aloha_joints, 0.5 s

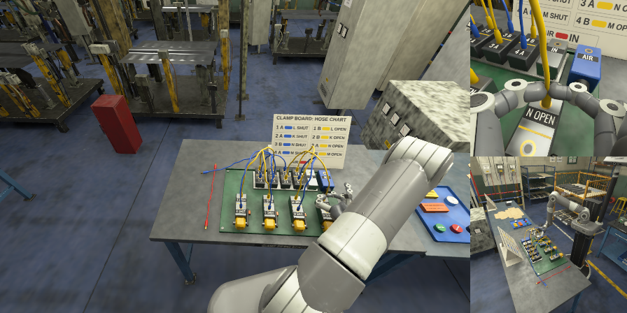R joints 60 61 -10 115 84 92 -109, 466 -394 93, 94 3 -34, 3 -100 0, 0, tips 0 -15 157, 30 110 167, 0 9 159, -30 110 168. Torso joints 893. Base. Head -13 45. Camera 18 139 905, 69 -16 -71, -22 -97 0
[1.052, 1.068, -0.178, 2.002, 1.464, 1.598, -1.905, 0.00, 0.000, -0.015, 0.157, 0.030, 0.110, 0.167, 0.000, 0.009, 0.159, -0.030, 0.110, 0.168, 0.893, 0.000, 0.000, 0.000, -0.225, 0.789]

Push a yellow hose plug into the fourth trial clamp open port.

[1.054, 1.099, -0.173, 1.980, 1.470, 1.598, -1.914, 0.00, 0.000, 0.003, 0.146, 0.030, 0.096, 0.176, 0.000, -0.018, 0.139, -0.030, 0.098, 0.176, 0.892, 0.000, 0.000, 0.000, -0.225, 0.789]
